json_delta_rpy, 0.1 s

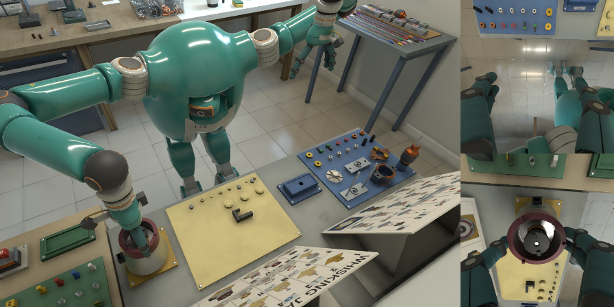R 485 -348 113, 1 -1 -100, -99 -13 -1, 80, tips 0 -51 145, 12 46 146, -12 46 146. L 262 309 272, 0 0 -100, -2 -100 0, 126, tips 0 73 146, 12 -72 147, -12 -72 147. Base. Camera 849 -295 709, -61 32 -72, 46 89 1

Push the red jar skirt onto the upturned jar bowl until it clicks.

{"right": {"grip": 0.64, "index": {"index_x": 0.0, "index_y": 1.2, "index_z": 0.1}, "middle": {"middle_x": 0.0, "middle_y": 2.2, "middle_z": 1.1}}, "left": {"position": {"x": 11.5, "y": -16.0, "z": -9.0}, "rotation": {"roll": 0.0, "pitch": -0.1, "yaw": -4.2}, "grip": 0.85, "index": {"index_x": 0.0, "index_y": 1.1, "index_z": 0.3}, "middle": {"middle_x": 0.0, "middle_y": 1.1, "middle_z": 0.4}}}
